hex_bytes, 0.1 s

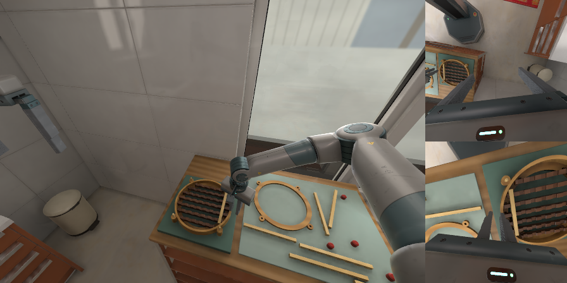R 99 656 381, 0 100 1, -81 0 59, 21. L -453 241 301, 0 100 0, -100 0 -7, 128. Base. Camera 741, 0 59 81, 100 0 0

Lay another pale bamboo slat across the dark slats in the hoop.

7DC79E8097FE7FC8EED60800800800800800800000800800800
